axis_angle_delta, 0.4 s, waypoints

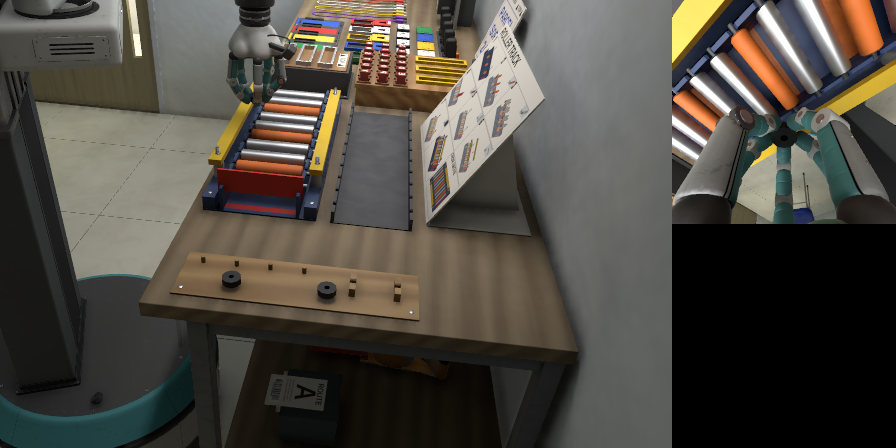R 416 -62 924, 0 -1 -100, -92 38 0, 23, tips 0 -19 145, 18 -6 146, 12 16 146, -11 16 145, -19 -6 146. Base. Camera 221 -1242 1425, 26 78 -56, 96 -27 6

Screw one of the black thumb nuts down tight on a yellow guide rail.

position: 2.0 12.5 -0.1; rotation: 0.02 0.00 1.00 19.6; gripper: 0.8; thumb: 0.0 1.4 -0.8; index: -2.1 0.4 -1.2; middle: -1.5 -1.7 -1.3; ring: 1.2 -1.7 -1.2; little: 2.0 1.0 -1.3
base: 0.0 0.0 0.0
